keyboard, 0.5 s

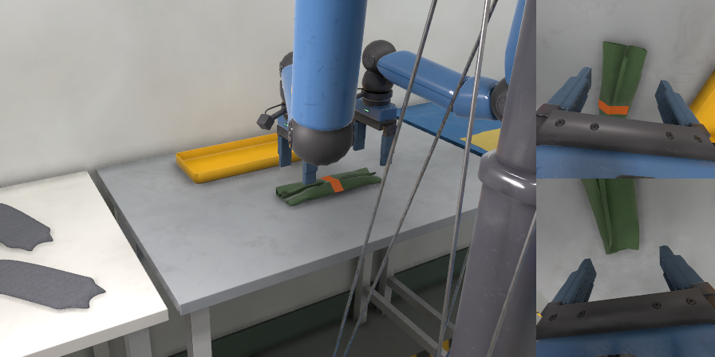R 244 507 1181, 1 100 0, -47 0 88, 92. L 63 507 1088, 1 100 0, -47 0 88, 92. Base. Camera 574, 0 44 90, 100 0 0

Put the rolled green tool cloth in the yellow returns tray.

R> a9 f1 s5 L> a9 s7
